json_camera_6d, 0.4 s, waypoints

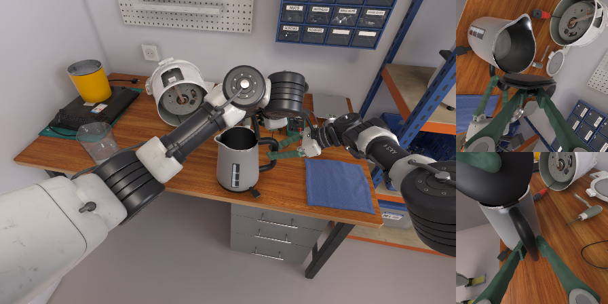R 153 0 815, -75 25 61, 32 -68 66, 20. L 106 -105 708, -1 1 100, -17 -99 1, 15. Camera 1457, 0 -70 -72
{"right": {"position": [0.153, 0.000, 0.815], "rotation": [-0.577, -0.692, -0.433, 0.316, -0.678, 0.663], "gripper": 0.020}, "left": {"position": [0.106, -0.105, 0.708], "rotation": [-0.985, 0.169, -0.014, -0.170, -0.985, 0.012], "gripper": 0.015}}

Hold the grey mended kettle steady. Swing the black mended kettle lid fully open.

{"right": {"position": [0.153, 0.000, 0.814], "rotation": [-0.581, -0.688, -0.434, 0.312, -0.682, 0.662], "gripper": 0.000}, "left": {"position": [0.116, -0.104, 0.707], "rotation": [-0.992, 0.080, -0.100, -0.081, -0.997, 0.007], "gripper": 0.000}}
